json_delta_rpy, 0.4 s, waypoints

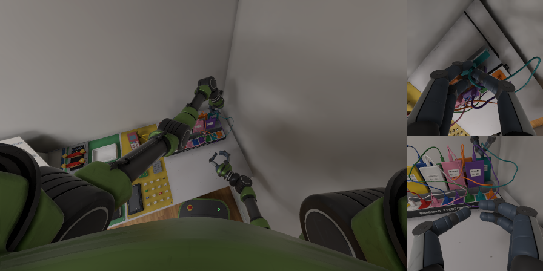R 437 -68 106, 94 27 -18, 28 -96 0, 13, tips 0 -15 129, 12 14 131, -12 15 131. L 689 -36 178, 19 7 -98, -42 -90 -14, 0, tips 0 0 142, 12 -12 147, -12 6 142. Base. Head 3 62. Camera 98 2 953, 47 2 -88, 5 -100 0

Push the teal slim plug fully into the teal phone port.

{"right": {"position": {"x": -0.1, "y": 0.1, "z": -0.1}, "rotation": {"roll": 0.1, "pitch": 0.0, "yaw": 0.0}, "thumb": {"thumb_x": 0.0, "thumb_y": -0.2, "thumb_z": 0.1}, "index": {"index_x": 0.0, "index_y": 0.2, "index_z": 0.1}, "middle": {"middle_x": 0.0, "middle_y": 0.2, "middle_z": 0.1}}, "left": {"position": {"x": 2.2, "y": 3.1, "z": 1.4}, "rotation": {"roll": 0.0, "pitch": -0.1, "yaw": 0.0}, "grip": 0.12, "thumb": {"thumb_x": 0.0, "thumb_y": 17.8, "thumb_z": 3.7}, "index": {"index_x": 0.0, "index_y": -3.5, "index_z": -1.1}, "middle": {"middle_x": 0.0, "middle_y": -20.0, "middle_z": 4.8}}, "head": {"pan": -0.1, "tilt": 0.0}}
